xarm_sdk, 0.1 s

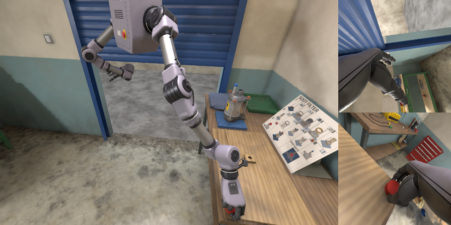R 0 -795 881, 0 0 -100, -46 -89 0, 37, tips 15 20 124, 23 72 125, 5 73 125, -11 40 58, -27 38 54. L -86 464 1054, -83 26 -49, -21 -96 -16, 96, tips 15 12 123, 26 -105 124, 5 -106 125, -16 -106 122, -40 -102 103. Base. Camera -399 -910 1543, 48 69 -54, 83 -56 1
right.set_servo_cartesian([-0.4, -794.6, 880.6, -179.9, 0.0, -27.5])
right.set_gripper_position(330)
right.move_thumb(14.8, 20.2, 124.0)
right.move_index(22.8, 72.2, 125.3)
right.move_middle(5.0, 72.7, 125.2)
right.move_ring(-11.5, 40.4, 58.4)
right.move_little(-27.3, 38.2, 53.8)
left.set_servo_cartesian([-86.4, 464.1, 1054.3, -162.0, 59.0, 3.3])
left.set_gripper_position(850)
left.move_thumb(15.0, 12.0, 123.1)
left.move_index(25.9, -105.4, 124.4)
left.move_middle(5.0, -106.2, 125.3)
left.move_ring(-16.1, -106.4, 121.7)
left.move_little(-39.7, -102.0, 103.2)
base.move(0.0, 0.0, 0.0)

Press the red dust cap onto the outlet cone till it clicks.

right.set_servo_cartesian([11.0, -788.0, 910.6, -179.9, 0.0, -25.0])
right.set_gripper_position(200)
right.move_thumb(17.8, 49.2, 115.0)
right.move_index(21.7, 57.2, 121.3)
right.move_middle(5.0, 58.5, 120.8)
right.move_ring(-11.4, 41.1, 57.1)
right.move_little(-27.2, 38.9, 52.7)
left.set_servo_cartesian([-86.8, 463.5, 1054.2, -162.0, 59.0, 3.3])
left.move_thumb(15.0, 11.9, 123.1)
base.move(0.0, 0.1, 0.0)
